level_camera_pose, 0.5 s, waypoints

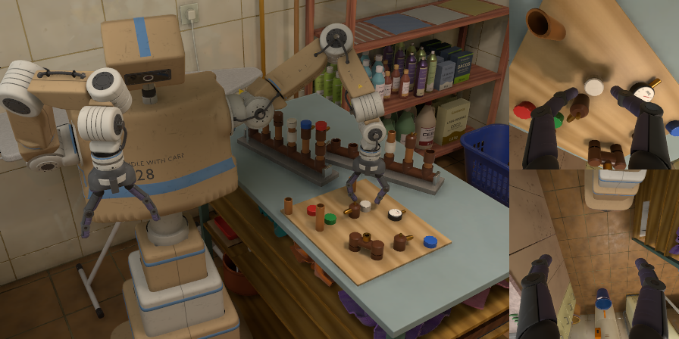R -305 710 932, 0 100 0, 94 0 35, 126, tips 0 -74 146, 0 74 147. L 300 977 1373, 0 100 0, 96 0 -28, 50, tips 0 34 146, 0 -33 147. Base. Camera 1826, -2 53 85, 100 4 0
R424678483500600500594500535126t500500500i500500500 L575744593500600500596500472050t500500500i500500500 B500500500

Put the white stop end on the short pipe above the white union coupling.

L575749593500600500596500472038t500494500i500507500
